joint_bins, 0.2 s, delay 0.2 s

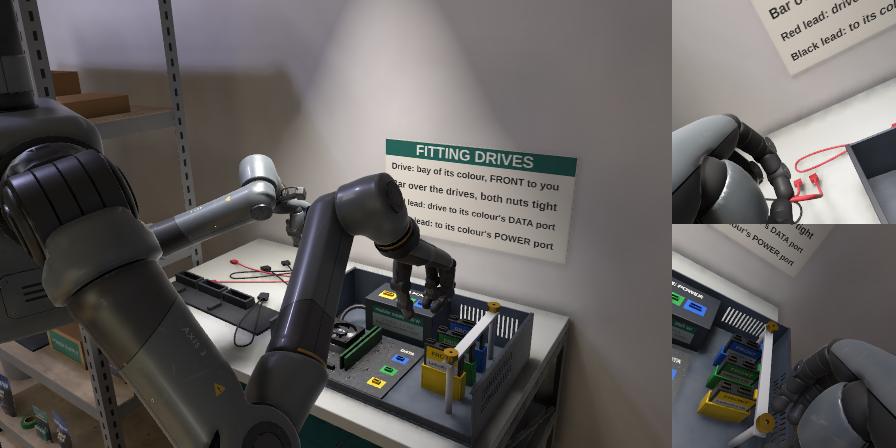R joints 12 36 -18 127 20 -90 37, 533 -218 220, 0 0 -100, 100 0 0, 26, tips 17 25 123, 25 68 124, 6 68 124, -13 40 67. L joints 15 25 -25 112 -3 -89 67, 581 213 174, 11 -10 -99, -84 -54 -4, 0, tips 17 -38 107, 24 -50 109, 6 -45 65, -13 -42 58. Torso joints 713. Base. Camera 9 -790 636, 51 79 -34, 83 -55 -3

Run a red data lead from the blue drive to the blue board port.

137 120 118 124 121 122 139 70 128 128 128 128 128 128 128 128 128 128 128 128 134 132 142 133 138 122 125 0 128 128 128 128 128 128 128 128 128 128 128 128 128 128 128 128
